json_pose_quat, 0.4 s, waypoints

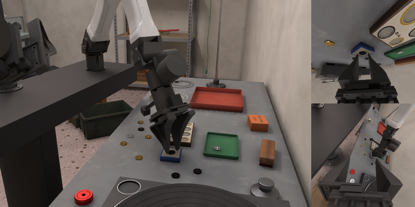R 260 -183 286, 3 78 -63, 83 33 45, 75. L 449 43 28, 48 -33 -81, 57 82 0, 28. Camera 670 -591 393, -36 87 -34, 92 39 0
{"right": {"position": [0.260, -0.183, 0.286], "rotation": [0.193, -0.429, -0.794, -0.386], "gripper": 0.075}, "left": {"position": [0.449, 0.043, 0.028], "rotation": [0.291, 0.285, 0.909, -0.093], "gripper": 0.028}}

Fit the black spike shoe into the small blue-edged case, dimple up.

{"left": {"position": [0.447, 0.044, 0.040], "rotation": [0.298, 0.284, 0.906, -0.095]}}
